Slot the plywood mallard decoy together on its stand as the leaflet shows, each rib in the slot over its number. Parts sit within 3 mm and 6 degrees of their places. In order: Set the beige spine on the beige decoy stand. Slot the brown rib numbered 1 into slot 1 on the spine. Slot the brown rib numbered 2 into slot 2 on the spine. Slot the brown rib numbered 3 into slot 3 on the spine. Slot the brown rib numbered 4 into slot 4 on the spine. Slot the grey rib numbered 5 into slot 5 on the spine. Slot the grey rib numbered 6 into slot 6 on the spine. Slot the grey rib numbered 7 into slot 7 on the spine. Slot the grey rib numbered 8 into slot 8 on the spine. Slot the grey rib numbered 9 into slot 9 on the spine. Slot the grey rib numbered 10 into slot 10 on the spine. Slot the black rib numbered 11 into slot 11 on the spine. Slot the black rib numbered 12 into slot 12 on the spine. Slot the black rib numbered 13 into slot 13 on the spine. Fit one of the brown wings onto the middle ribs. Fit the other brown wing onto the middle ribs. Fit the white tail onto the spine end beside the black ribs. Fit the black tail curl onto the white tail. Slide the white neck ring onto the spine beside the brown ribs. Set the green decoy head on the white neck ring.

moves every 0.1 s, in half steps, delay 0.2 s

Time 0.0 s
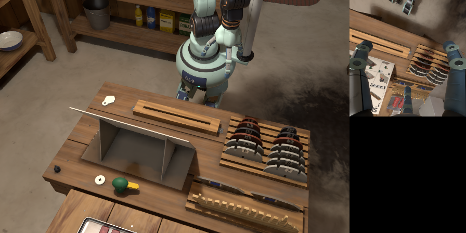C550 R549679467500600501589500454143t500418647i571541647m429541647e530609551

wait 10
B501502501
B503506503
B506511506
B509517509
B511522513
B513526515
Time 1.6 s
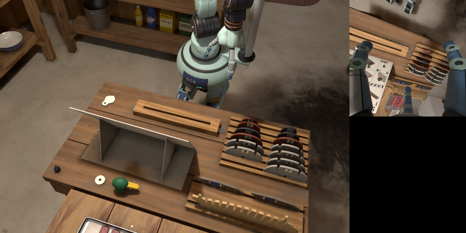C550 R552679464500600500589500455143t500418647i571541647m429541647e532609549

B516530517
B517533518
B518535519
B518536520
B518536520
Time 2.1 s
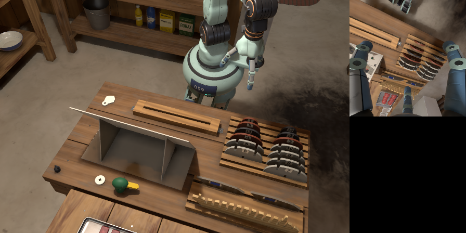C550 R568679451500600500592500460143t500418647i571541647m429541647e542609535

B518535520
B517533519
B516531517
B514527515
B512523513
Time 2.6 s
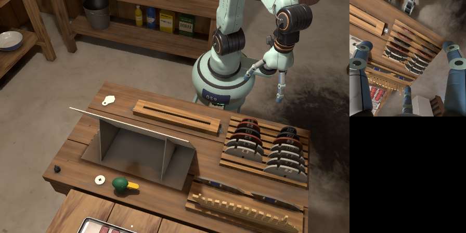C550 R589679436500600501595500467143t500418647i571541647m429541647e556609518

B509518511
B507513507
B504508504
hold
hold
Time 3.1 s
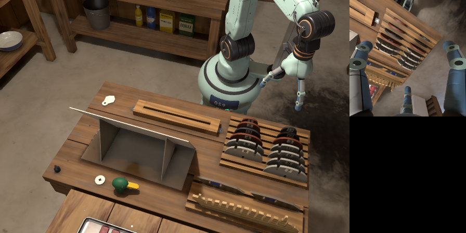C550 R600679429500600501596500471143t500418647i571541647m429541647e565609508

hold
hold
hold
hold
hold
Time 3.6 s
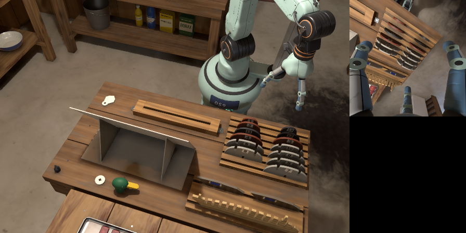C550 R600679429500600501596500471143t500418647i571541647m429541647e566609508

R500490500t500503500i497498500m503498500
R499482494500502500500t500512500i490494500m510494500
R491490477500506500500i490494500m510494500
R480506454500514500500t500510499i491495499m509495499
R468524427500526500500t500506499i491495499m509495499
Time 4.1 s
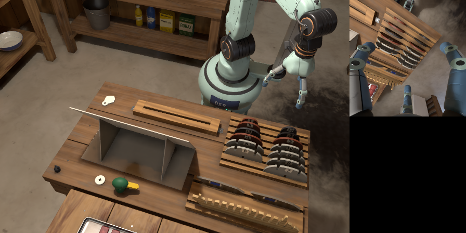C550 R600677428500600500595500470132t500426647i564537647m436537647e566609508

R459536405500538500500t500505500i490495500m510495500
R453544394499548502500t500505500i489494500m511494500
R453550392499556502500t500507500i489494500m511494500
R453554394497560501500t500508500i490494500m510494500
R453558394497566501500t500509500i490494498m510494498
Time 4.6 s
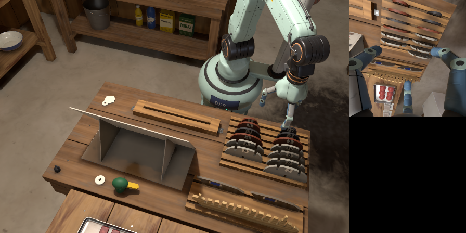C550 R590685405500600501581501441102t500437646i549528647m451528647e571612491

R455560396497568501500t500509500i490494494m510494494
R455562396497568501500t500509500i490494491m510494491
R455564396497568501500t500508500i488493488m511493488
R456564398497566501500t500512495i490494492m510494492
R457568399497562501500t500512491i491495495m510495495
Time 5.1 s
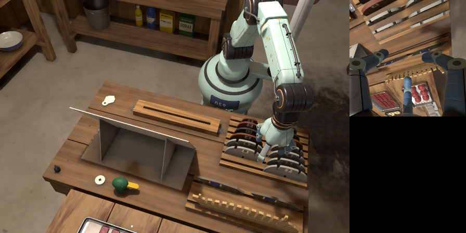C550 R578701376501600501531501405067t500451646i532519639m468519639e572625464

R459568400497556501500t500512489i492495499m509495499
R462566403497548501500t500512491i495497500m505497500
R468562413497538501500t500509495i496498500m503498500
R477552440497526501500t500507498
R487538468499514502500t500505499
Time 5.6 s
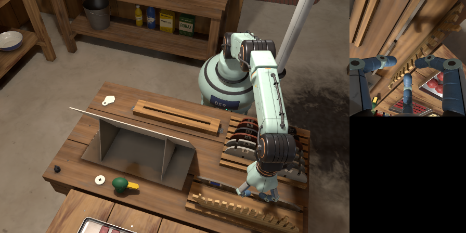C550 R567719350501600501480501402035t500470634i520511633m480511633e568652438

R495518485t500505500
Rt500504499
R501500498t500504499i497498498m504498498
Rt500501500i500499500m501500500
R501504498i501500500
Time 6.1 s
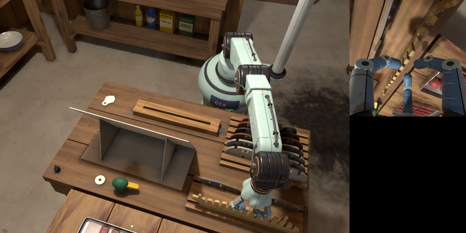C550 R564725343500600501471501404028t500478632i518511633m481511633e567670429

R502518497i501501501
R502534494m499500500
R500546496
R501552498
R500556500
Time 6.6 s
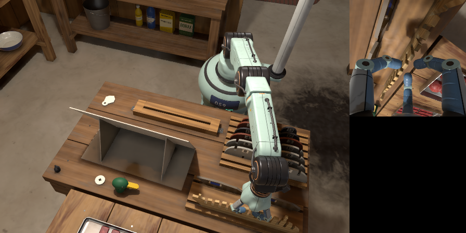C550 R565731342500600501471501404027t500479633i518511633m482511633e568671429

R500554500
R500544500
R500530500t500505500i496497500m504498500
R500516500
Rt500505500i495497500m504498500
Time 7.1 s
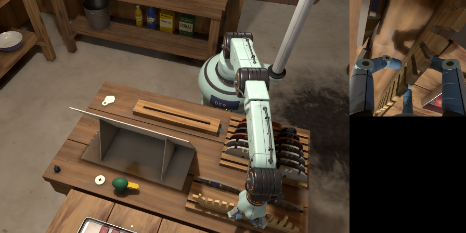C550 R565744342500600501471501404027t500479633i518511633m482510633e567673429

Rt500504500i495497500m504497500
R500500500t500504500i495497500m504497500
Rt500504500i495497500m504497500
Rt500499500i495497499m501500500
Ri495496499
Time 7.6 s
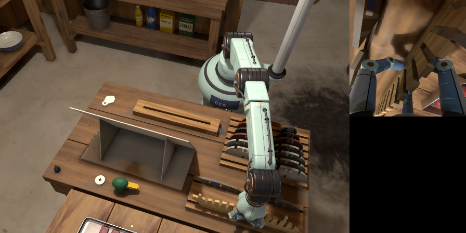C550 R565745342500600500471500404012t500486633i511507634m488507633e567673428

Rt500502499i498498498m501499499
Rt500508495i492495493m509495494
Rt500514491i486491486m516491487
Rt500516489i482488482m518489484
Ri485488484
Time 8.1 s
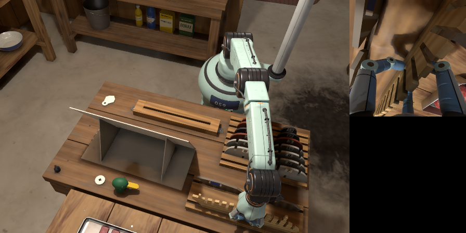C550 R565745342500600500471500404006t500486633i506506632m492506631e567673428

Rt500516489i485487485
R500496500
R500480500i486487485
R502462501
R509448513
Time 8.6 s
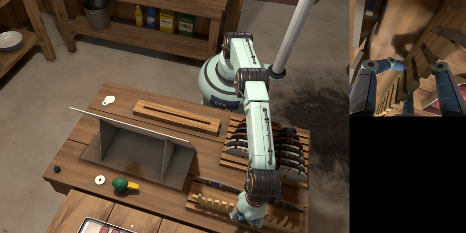C550 R565745342500600500471500404005t500487633i505506631m493506631e567673428

R517440530
R526438559
R533440585498500499500
R532446603
R524454610500500500500
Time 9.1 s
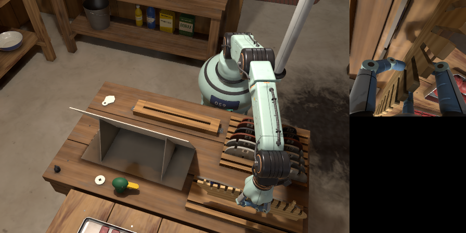C550 R569731351500600500471500404005t500487633i505506631m493506631e569657435

R511462614
R498468615t500516488i487486486
R485472616
R472476615
R456480610502502501500
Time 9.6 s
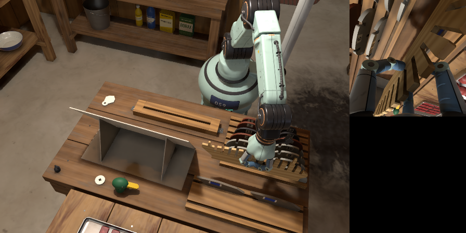C550 R572720382500600498471498404005t500487633i505506631m493506631e569627461

R444486607
R434492600
R425496595
R416500587502500501500
R411504583
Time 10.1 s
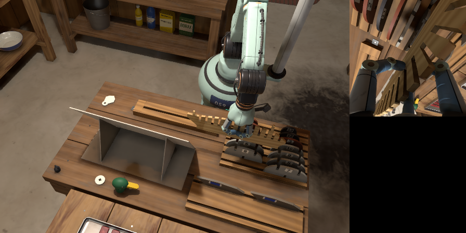C550 R558716411500600498470498405005t500487633i505506631m494506631e567613487

R407510578
R404516576
R403522571501500503500t500516487i488485486
R402526568
R402532568
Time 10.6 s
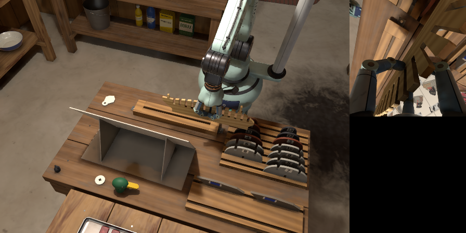C550 R534719433500600497470497405005t500487633i505506631m494506631e567610500

R405538567t500516488i485488484
R414544561
R428548554
R450542537
R474530519
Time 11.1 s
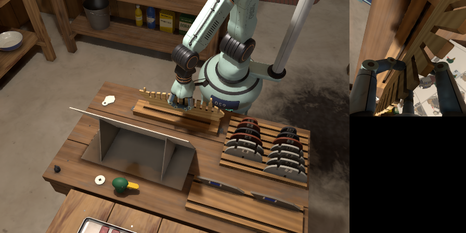C550 R510729450500600497471497404004t500487633i505506631m494506631e562611497

R487516509
hold
hold
hold
R493490500
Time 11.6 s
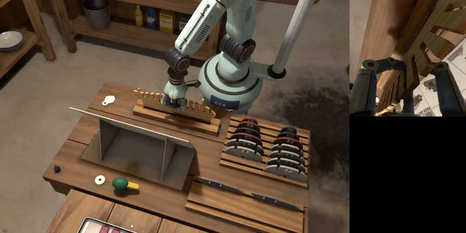C550 R505735454499600497470497404005t500487633i505506631m494506631e557613493

R488480500
R487478501
R487480501502500501500
R493488500
hold
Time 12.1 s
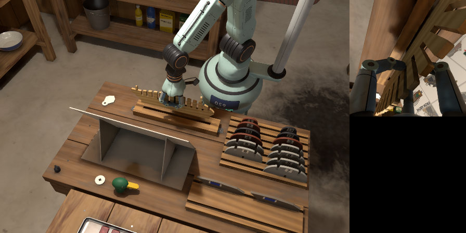C550 R503731455499600497470497404005t500487633i505506631m494506631e558612494

hold
R502508501
R504516500498498499500
R503520499
R500520500499500497500
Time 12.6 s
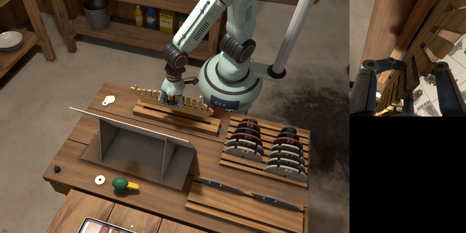C550 R502731455499600498471498404005t500487633i505506631m494506631e558612494

R500518500
R500514500
R500508500
R497502501
R494500501
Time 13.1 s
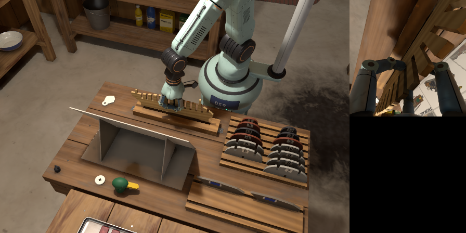C550 R503736455500600497471498404005t500487633i505506631m494506631e555613492

R494502501
R497504501499500502500
R500506500501500503500
R502508501501500503500
R503510499501500503500
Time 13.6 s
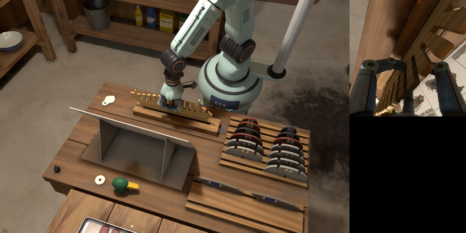C550 R502737455500600497471497404005t500487633i505506631m494506631e554614492

R503510499
R501510498
R500508500
R502506501
hold
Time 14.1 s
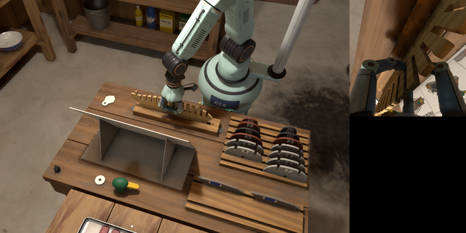C550 R502740455498600498471497404005t500487633i505506631m494506631e553614490

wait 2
R500500500t500508495i492493493m508494493
Rt500500499i499500500m501500500
Rt500498500i502501500m498501500
R499500502t500496500i504502500m496502500
Rt500492500i509504500m492504500
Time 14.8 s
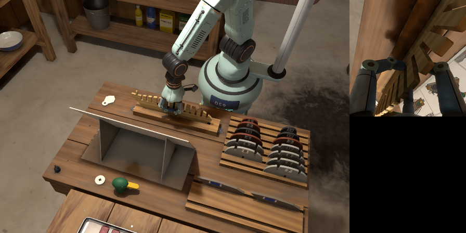C550 R502740455498600498471497404005t500486633i505506632m493506631e553614490

R500500500i509503501m492503501
Rt500498500i508502501
Rm496500501
hold
hold
